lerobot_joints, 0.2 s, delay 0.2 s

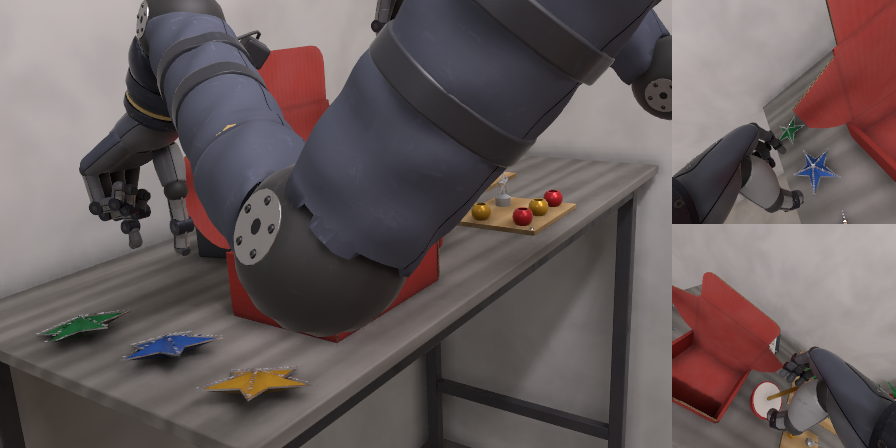R joints 41 14 -15 109 18 -108 16, 578 -181 1087, 0 0 -100, 100 9 0, 48, tips 15 15 124, 21 78 126, 4 78 125, -12 78 122, -28 77 109. L joints 34 18 -24 91 14 -86 28, 621 195 937, -6 0 -100, -99 -9 6, 39, tips 15 -8 125, 16 -80 126, 6 -44 74, -10 -41 65, -21 -39 59. Torso joints 775. Base. Camera -12 593 1148, 66 -69 -28, -73 -68 -6
{"right_j1.pos": 41.3, "right_j2.pos": 13.5, "right_j3.pos": -14.8, "right_j4.pos": 108.5, "right_j5.pos": 17.9, "right_j6.pos": -108.0, "right_j7.pos": 15.8, "right_grip.pos": 50, "right_thumb_x.pos": 15.0, "right_thumb_y.pos": 15.4, "right_thumb_z.pos": 124.5, "right_index_x.pos": 21.0, "right_index_y.pos": 78.3, "right_index_z.pos": 125.7, "right_middle_x.pos": 4.0, "right_middle_y.pos": 77.9, "right_middle_z.pos": 125.4, "right_ring_x.pos": -12.5, "right_ring_y.pos": 78.3, "right_ring_z.pos": 121.8, "right_little_x.pos": -27.8, "right_little_y.pos": 76.9, "right_little_z.pos": 109.1, "left_j1.pos": 34.2, "left_j2.pos": 17.8, "left_j3.pos": -24.3, "left_j4.pos": 90.9, "left_j5.pos": 13.7, "left_j6.pos": -85.5, "left_j7.pos": 28.1, "left_grip.pos": 40, "left_thumb_x.pos": 15.2, "left_thumb_y.pos": -8.2, "left_thumb_z.pos": 125.1, "left_index_x.pos": 15.6, "left_index_y.pos": -80.3, "left_index_z.pos": 125.7, "left_middle_x.pos": 6.0, "left_middle_y.pos": -43.6, "left_middle_z.pos": 73.8, "left_ring_x.pos": -9.7, "left_ring_y.pos": -40.5, "left_ring_z.pos": 65.4, "left_little_x.pos": -21.4, "left_little_y.pos": -39.2, "left_little_z.pos": 59.2, "t1.pos": 775.4, "forward.pos": 0.0, "left.pos": 0.0, "turn_left.pos": 0.0}

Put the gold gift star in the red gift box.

{"right_j1.pos": 45.9, "right_j2.pos": 13.5, "right_j3.pos": -18.7, "right_j4.pos": 93.4, "right_j5.pos": 19.0, "right_j6.pos": -96.4, "right_j7.pos": 15.0, "right_grip.pos": 22, "right_thumb_x.pos": 15.0, "right_thumb_y.pos": 29.9, "right_thumb_z.pos": 124.5, "right_index_x.pos": 21.0, "right_index_y.pos": 64.3, "right_index_z.pos": 125.8, "right_middle_x.pos": 4.0, "right_middle_y.pos": 65.2, "right_middle_z.pos": 125.5, "right_ring_x.pos": -12.5, "right_ring_y.pos": 66.3, "right_ring_z.pos": 121.8, "right_little_x.pos": -27.7, "right_little_y.pos": 66.2, "right_little_z.pos": 109.3, "left_j1.pos": 19.9, "left_j2.pos": 21.9, "left_j3.pos": -23.4, "left_j4.pos": 107.8, "left_j5.pos": 12.0, "left_j6.pos": -89.0, "left_j7.pos": 32.9, "left_grip.pos": 22, "left_thumb_x.pos": 15.3, "left_thumb_y.pos": -23.8, "left_thumb_z.pos": 123.7, "left_index_x.pos": 16.2, "left_index_y.pos": -65.2, "left_index_z.pos": 123.6, "left_middle_x.pos": 6.0, "left_middle_y.pos": -43.6, "left_middle_z.pos": 71.8, "left_ring_x.pos": -9.7, "left_ring_y.pos": -40.7, "left_ring_z.pos": 63.2, "left_little_x.pos": -21.5, "left_little_y.pos": -39.1, "left_little_z.pos": 57.1, "t1.pos": 776.3, "forward.pos": -0.2, "left.pos": 0.0, "turn_left.pos": 0.0}
